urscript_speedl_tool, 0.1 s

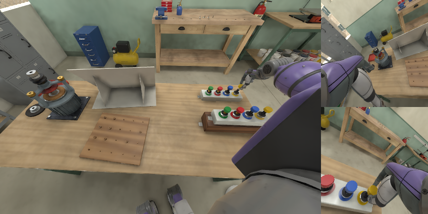R 506 453 507, 1 100 0, 30 0 95, 14, tips 15 26 124, 15 65 125, 7 45 63, -10 43 56. L -456 138 8, 0 100 0, 41 0 -91, 96, tips 15 12 123, 21 -106 124, 4 -106 125, -12 -107 122. Base. Head -24 53. Camera 567, 0 80 60, 100 0 0

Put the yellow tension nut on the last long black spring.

speedl(in_tool([0.000, -0.001, 0.013, 0.00, 0.00, 0.00]), a=5) # right
rq_move(254) # right
set_thumb([0.000, 0.000, 0.000]) # right
set_index([0.000, 0.000, 0.000]) # right
set_middle([0.000, 0.000, 0.000]) # right
set_ring([0.000, 0.000, 0.000]) # right
speedl(in_tool([0.000, 0.000, 0.000, 0.00, 0.00, 0.00]), a=5) # left
rq_move(0) # left
set_thumb([0.000, 0.000, 0.000]) # left
set_index([0.000, 0.000, 0.000]) # left
set_middle([0.000, 0.000, 0.000]) # left
set_ring([0.000, 0.000, 0.000]) # left
set_base([0.000, 0.000, 0.00])
set_head([0.00, 0.00])
